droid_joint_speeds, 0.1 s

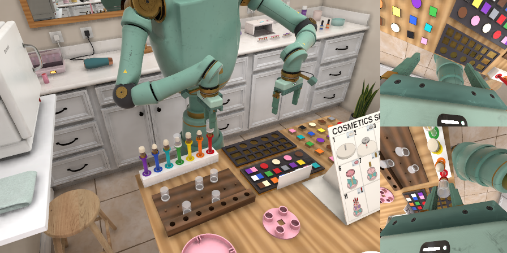R joints 25 34 -52 126 94 -138 38, 293 -156 180, -1 -1 -100, -98 18 0, 28. L joints 52 39 -75 108 92 -107 100, 377 162 171, -1 0 -100, 0 -100 0, 110. Torso joints 483. Base. Camera 951 -650 713, -71 44 -55, 56 83 -6

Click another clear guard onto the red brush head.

[-0.18, -0.04, 0.06, -0.12, -0.34, 0.21, -0.31, 1.00, 0.00, 0.00, 0.00, 0.01, 0.00, 0.00, 0.00, 0.00, 0.000, 0.000, 0.000, 0.00]
